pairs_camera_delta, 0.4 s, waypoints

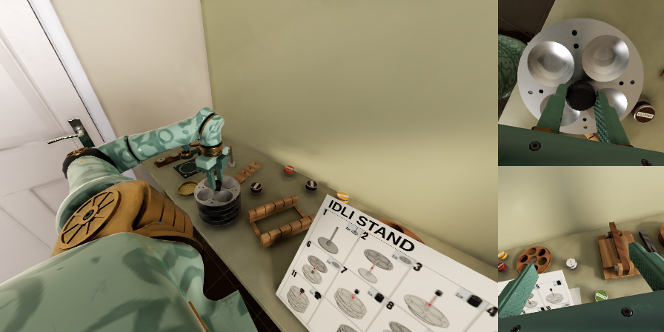R 455 157 -83, 63 7 78, 69 40 -60, 110. L -114 56 581, 0 82 57, 44 -51 74, 33. Base. Head 59 34. Camera 537, 0 -83 -56

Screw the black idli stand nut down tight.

R: position x=+0 y=+0 z=+1 rotation rx=-0.1 ry=+0.0 rz=+0.0 | L: position x=-1 y=+11 z=+7 rotation rx=-0.1 ry=+10.7 rz=+7.4 grip=-33 | head pan=-0.1 tilt=+0.0
